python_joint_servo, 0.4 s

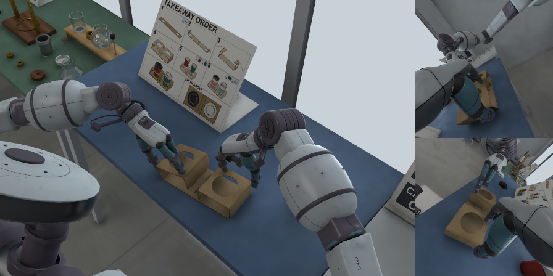R joints 115 46 -71 108 101 -75 -31, 680 -83 77, 0 -9 -100, -1 100 -9, 53, tips 21 8 153, 21 108 154, 9 54 93. L joints 85 62 -49 122 117 -53 -47, 589 101 63, 3 -43 -90, -3 90 -43, 55, tips 21 -6 153, 22 -108 155, 8 -54 93. Torso joints 268. Base. Camera 9 -501 1067, 54 42 -73, 62 -79 0
right.servo_j([2.014, 0.802, -1.244, 1.878, 1.771, -1.308, -0.543])
right.gripper.move(0.053)
right.move_thumb(0.021, 0.008, 0.153)
right.move_index(0.021, 0.108, 0.154)
right.move_middle(0.009, 0.054, 0.093)
left.servo_j([1.489, 1.075, -0.851, 2.122, 2.039, -0.924, -0.818])
left.gripper.move(0.055)
left.move_thumb(0.021, -0.006, 0.153)
left.move_index(0.022, -0.108, 0.155)
left.move_middle(0.008, -0.054, 0.093)
torso.move(0.268)
base.move(0.000, 0.000, 0.000)

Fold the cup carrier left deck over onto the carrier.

right.servo_j([2.013, 0.796, -1.257, 1.876, 1.756, -1.315, -0.539])
right.gripper.move(0.054)
right.move_thumb(0.021, 0.007, 0.153)
right.move_index(0.021, 0.112, 0.155)
left.servo_j([1.627, 1.019, -0.943, 2.140, 1.879, -1.010, -0.626])
left.gripper.move(0.053)
left.move_thumb(0.021, -0.008, 0.153)
left.move_middle(0.008, -0.054, 0.091)
torso.move(0.269)
